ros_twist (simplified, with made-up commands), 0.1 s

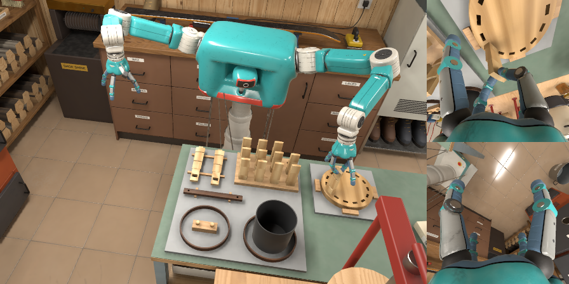R 441 -422 291, -1 -1 -100, -1 -100 1, 126, tips 0 -73 123, 72 0 123, 0 72 123, -72 0 123. L 494 445 149, 20 11 -97, -54 84 -2, 5, tips 0 9 122, 78 0 121, 0 -9 122, -76 0 122. Base. Camera 1431 164 1060, -71 -15 -69, -25 97 5

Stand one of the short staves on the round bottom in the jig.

right_twist: {linear: {x: 0.000, y: 0.000, z: 0.000}, angular: {x: 0.00, y: 0.00, z: 0.00}}
right_gripper: {position: 0.126}
right_thumb: {thumb_x: 0.000, thumb_y: 0.000, thumb_z: 0.000}
right_index: {index_x: 0.000, index_y: 0.000, index_z: 0.000}
right_middle: {middle_x: 0.000, middle_y: 0.000, middle_z: 0.000}
right_ring: {ring_x: 0.000, ring_y: 0.000, ring_z: 0.000}
left_twist: {linear: {x: -0.002, y: -0.009, z: -0.012}, angular: {x: 0.00, y: 0.00, z: 0.00}}
left_gripper: {position: 0.000}
left_thumb: {thumb_x: 0.000, thumb_y: 0.000, thumb_z: 0.000}
left_index: {index_x: 0.000, index_y: 0.000, index_z: 0.000}
left_middle: {middle_x: 0.000, middle_y: 0.000, middle_z: 0.000}
left_ring: {ring_x: 0.000, ring_y: 0.000, ring_z: 0.000}
cmd_vel: {linear: {x: 0.000, y: 0.000}, angular: {z: 0.00}}
